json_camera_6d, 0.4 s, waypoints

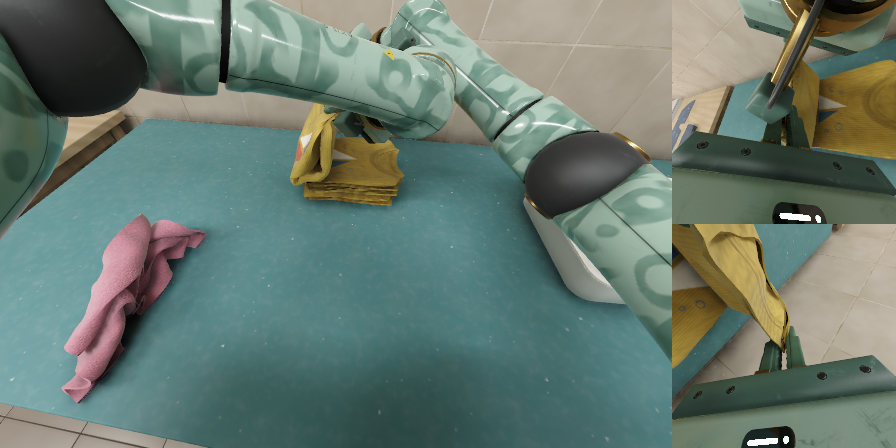R 2 -296 552, -58 -8 81, -67 -52 -53, 8. L -3 -199 465, -44 -28 86, 68 52 52, 8. Base. Head 0 49. Camera 417, 0 -66 -75
{"right": {"position": [0.002, -0.296, 0.552], "rotation": [-0.465, 0.849, -0.252, -0.668, -0.523, -0.529], "gripper": 0.008}, "left": {"position": [-0.003, -0.199, 0.465], "rotation": [0.585, -0.810, 0.034, 0.684, 0.515, 0.516], "gripper": 0.008}, "base": [0.000, 0.000, 0.000], "head": [-0.001, 0.851]}

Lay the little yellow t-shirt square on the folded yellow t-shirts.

{"right": {"position": [0.050, -0.268, 0.580], "rotation": [-0.495, 0.825, -0.272, -0.604, -0.552, -0.575], "gripper": 0.006}, "left": {"position": [0.044, -0.171, 0.493], "rotation": [0.623, -0.780, 0.061, 0.625, 0.543, 0.560], "gripper": 0.006}, "base": [0.000, 0.000, 0.000], "head": [-0.002, 0.851]}
